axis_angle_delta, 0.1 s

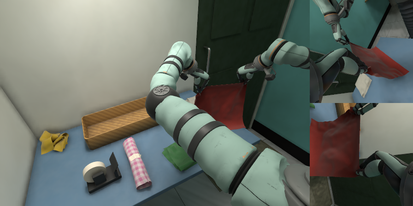R 538 -197 998, 17 -34 -93, 89 45 0, 0, tips 12 36 104, 17 44 106, 3 37 105. L 588 7 997, 12 -4 -99, 31 95 0, 0, tips 12 -33 105, 18 -38 104, 6 -38 106. Base. Camera 86 427 1370, 77 -31 -56, -42 -91 -8

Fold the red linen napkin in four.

right position: 1.2 -0.4 -0.7; rotation: 0.04 0.11 -0.99 0.5; thumb: 0.3 2.2 -1.0; index: -0.1 -1.8 -0.8; middle: 0.1 -0.6 -0.4
left position: 1.2 -0.3 -0.7; rotation: 0.29 -0.63 0.72 1.4; thumb: 0.3 -2.3 -1.0; index: -0.2 1.3 -0.6; middle: -0.2 0.8 -0.5
base: 0.0 0.0 0.0
